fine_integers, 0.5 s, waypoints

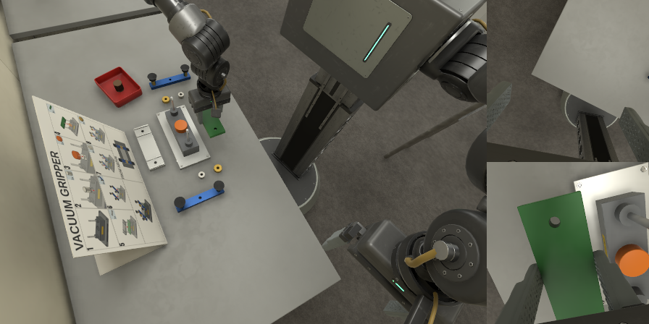R 391 -174 136, 1 0 -100, 96 -28 1, 51. L 533 343 434, 0 0 -100, 0 -100 0, 110. Base. Camera 714 206 840, -38 -25 -89, -73 67 12
39126,-17416,13582,25075,18868,90,5132,53265,34264,43402,31408,2,-5,11000,0,0,0

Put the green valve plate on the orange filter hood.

45907,-21715,17177,25085,18859,64,4149,53257,34212,43405,31409,2,6,11000,-4,0,-2
